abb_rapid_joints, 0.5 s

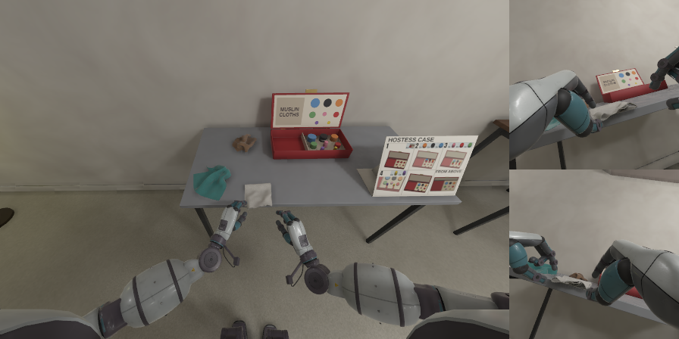R joints 27 54 -82 111 -92 -61 142, 465 -108 36, 77 44 -46, 52 0 86, 14, tips 22 34 153, 23 82 155, 9 54 93. L joints 10 41 -53 109 -90 -36 135, 517 49 26, 70 -46 -54, -61 -1 -79, 17, tips 21 -32 153, 23 -84 155, 9 -54 93. Torso joints 554. Base. Head 0 48. Camera 126 0 733, 67 0 -74, 0 -100 0
T_ROB_R: MoveAbsJ [26.8,53.7,-81.9,111.4,-92.2,-61.4,141.6], vmax, fine, tool0;
T_ROB_R: g_MoveTo 14.3;
T_ROB_R: Set_thumb [21.6,33.7,153.3];
T_ROB_R: Set_index [23.2,82.5,154.6];
T_ROB_R: Set_middle [8.9,54.4,92.6];
T_ROB_L: MoveAbsJ [10.4,40.6,-53.0,109.2,-90.5,-36.5,134.6], vmax, fine, tool0;
T_ROB_L: g_MoveTo 16.8;
T_ROB_L: Set_thumb [21.5,-32.0,152.9];
T_ROB_L: Set_index [22.6,-84.0,155.0];
T_ROB_L: Set_middle [9.0,-54.4,92.7];
Set_torso [554.3];
Set_base [0.0,0.0,0.0];
Set_head [0.0,47.9];

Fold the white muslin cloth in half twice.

T_ROB_R: g_MoveTo 14.5;
T_ROB_R: Set_thumb [21.0,33.4,152.5];
T_ROB_R: Set_index [23.1,82.3,154.6];
T_ROB_R: Set_middle [8.8,54.2,92.2];
T_ROB_L: MoveAbsJ [14.3,37.4,-57.0,100.2,-105.1,-42.6,146.1], vmax, fine, tool0;
T_ROB_L: g_MoveTo 17.5;
T_ROB_L: Set_thumb [21.4,-31.7,153.0];
T_ROB_L: Set_index [22.4,-84.3,154.9];
T_ROB_L: Set_middle [8.9,-54.5,92.0];
Set_base [-0.1,0.0,0.0];
Set_head [0.1,47.9];
